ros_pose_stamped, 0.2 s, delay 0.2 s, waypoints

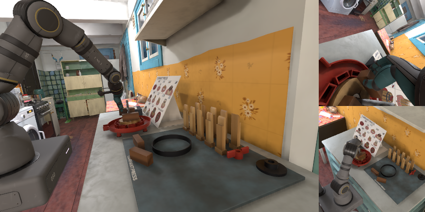R 400 357 109, 20 0 -98, 1 100 0, 21, tips 13 22 104, 18 55 105, 4 55 106. Base. Camera 353 -484 282, 29 93 -20, 95 -31 -8
pose: {position: {x: 0.3997, y: 0.3571, z: 0.1086}, orientation: {x: 0.004, y: 0.995, z: 0.001, w: 0.102}}
gripper: {position: 0.0207}
thumb: {thumb_x: 0.0134, thumb_y: 0.0219, thumb_z: 0.1042}
index: {index_x: 0.0181, index_y: 0.0551, index_z: 0.1053}
middle: {middle_x: 0.0041, middle_y: 0.0553, middle_z: 0.1060}
base: {forward: 0.0000, left: 0.0000, turn_left: 0.000}

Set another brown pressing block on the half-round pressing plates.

pose: {position: {x: 0.3996, y: 0.3545, z: 0.1048}, orientation: {x: 0.004, y: 0.995, z: 0.001, w: 0.103}}
gripper: {position: 0.0070}
thumb: {thumb_x: 0.0134, thumb_y: 0.0389, thumb_z: 0.0992}
index: {index_x: 0.0172, index_y: 0.0448, index_z: 0.1018}
middle: {middle_x: 0.0035, middle_y: 0.0482, middle_z: 0.1030}
base: {forward: 0.0005, left: -0.0001, turn_left: 0.000}
